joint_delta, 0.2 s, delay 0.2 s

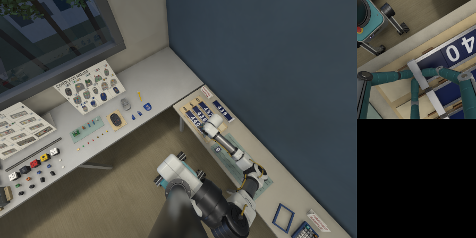R joints 50 15 -86 109 50 -92 71, 404 106 16, 1 7 -100, 94 34 3, 13, tips 0 -13 196, 14 9 198, -9 1 196. Torso joints 454. Base. Camera 20 34 1145, 26 25 -93, 69 -72 0

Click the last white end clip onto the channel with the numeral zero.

R501498501501501497502487t500511497i479485491m515501496 B500500500
